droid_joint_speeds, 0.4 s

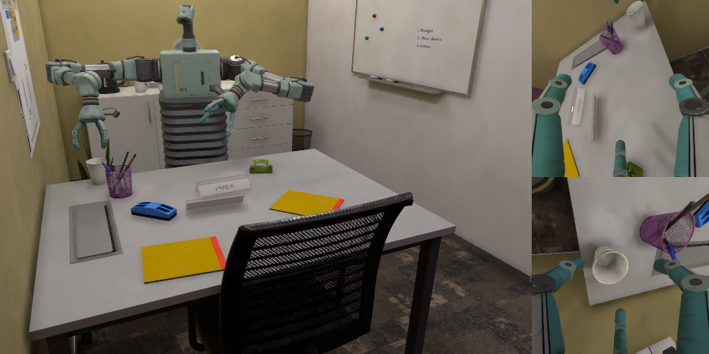R joints 99 72 -101 113 103 -84 84, 493 -390 156, 34 3 -94, 91 -28 32, 107, tips 0 -64 147, 52 30 147, -52 30 147. L joints 68 53 -68 141 -141 67 -83, 435 66 212, 45 -66 -60, -87 -47 -13, 142, tips 0 82 147, 71 -41 147, -71 -41 147. Torso joints 304. Base. Camera 2159 -44 625, -92 18 -36, 19 98 0

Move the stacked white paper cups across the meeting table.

[-0.22, -0.01, -0.03, -0.05, -0.24, 0.25, -0.09, 0.52, 0.000, 0.037, 0.000, -0.061, -0.036, -0.005, 0.061, -0.036, -0.005, 0.00, 0.00, 0.00, 0.00, 0.00, 0.00, 0.00, 0.00, 0.000, 0.000, 0.000, 0.000, 0.000, 0.000, 0.000, 0.000, 0.000, 0.000, 0.000, 0.000, 0.000]
